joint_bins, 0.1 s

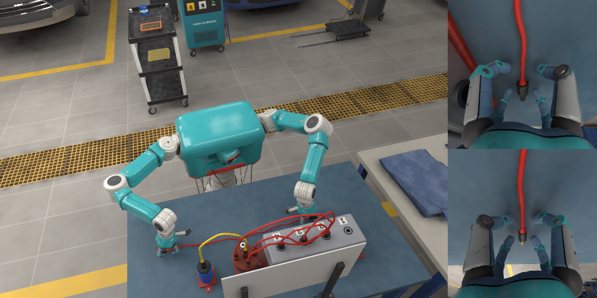R joints 85 73 -66 97 -90 98 -91, 509 -370 16, 2 -15 -99, 68 -73 12, 45, tips 0 -29 123, 29 0 123, 0 29 123, -30 0 123. L joints 124 49 -120 83 -62 73 -95, 555 249 17, 2 19 -98, -76 -64 -14, 54, tips 0 33 123, 33 0 123, 0 -34 124, -34 0 123. Torso joints 257. Base. Camera 1148 -230 1213, -68 15 -72, 28 96 -6

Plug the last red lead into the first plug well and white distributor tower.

128 128 128 128 128 128 128 92 128 128 128 128 128 128 128 128 128 128 128 128 128 128 128 128 128 128 128 110 128 128 128 128 128 128 128 128 128 128 128 128 128 128 128 128
